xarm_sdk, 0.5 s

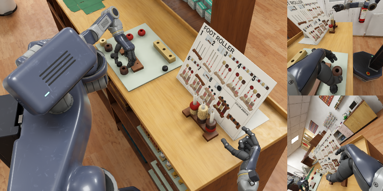R 533 29 1022, -36 93 -1, 93 36 0, 50, tips 15 3 124, 15 91 125, 6 44 75, -10 40 66, -21 39 60. L 176 580 921, -31 -40 -86, -79 61 0, 54, tips 15 -12 124, 24 -81 125, 6 -81 125, -10 -40 66, -21 -39 60. Base. Camera 231 -490 1972, 1 63 -78, 99 -14 -10
right.set_servo_cartesian([533.1, 29.4, 1022.2, -153.1, -89.7, 84.4])
right.set_gripper_position(440)
right.move_thumb(15.3, 2.6, 124.3)
right.move_index(15.5, 90.9, 125.2)
right.move_middle(6.1, 43.5, 74.7)
right.move_ring(-9.7, 40.1, 66.4)
right.move_little(-21.3, 39.0, 60.1)
left.set_servo_cartesian([175.9, 579.6, 921.0, -180.0, -30.1, -127.7])
left.set_gripper_position(479)
left.move_thumb(15.0, -12.2, 124.2)
left.move_index(23.6, -81.2, 125.0)
left.move_middle(6.0, -81.4, 125.3)
left.move_ring(-10.3, -40.5, 65.9)
left.move_little(-21.5, -39.1, 59.8)
base.move(0.0, 0.0, 0.0)

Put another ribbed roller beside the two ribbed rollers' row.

right.set_servo_cartesian([533.4, 29.5, 1022.0, -154.8, -89.7, 86.1])
right.move_middle(6.1, 43.2, 74.7)
right.move_ring(-9.7, 40.1, 66.6)
right.move_little(-20.6, 39.2, 59.3)
left.set_servo_cartesian([177.5, 579.3, 883.1, -179.9, -30.1, -127.8])
left.set_gripper_position(296)
left.move_thumb(16.1, -31.1, 122.3)
left.move_index(22.6, -72.5, 125.1)
left.move_middle(6.0, -72.7, 124.3)
left.move_ring(-10.3, -40.5, 63.9)
left.move_little(-21.5, -39.1, 57.8)
base.move(0.0, -0.1, 0.0)
